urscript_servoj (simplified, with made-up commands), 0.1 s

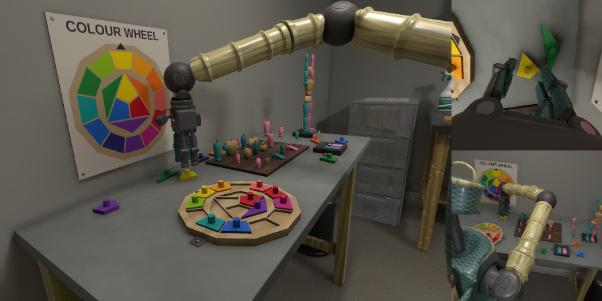R joints 110 -2 65 75 -62 -72 -13, 759 251 64, 0 0 -100, 99 -14 0, 50. Torso joints 511. Base. Camera 62 571 297, 80 -53 -27, -56 -83 -4
servoj([1.9265, -0.0396, 1.1383, 1.3151, -1.0891, -1.2634, -0.2321])
rq_move(141)
set_torso([0.511])
set_base([0.000, 0.000, 0.0000])

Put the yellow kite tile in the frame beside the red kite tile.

servoj([1.9241, -0.0421, 1.1324, 1.3164, -1.0946, -1.2558, -0.2335])
set_base([0.000, 0.000, 0.0002])
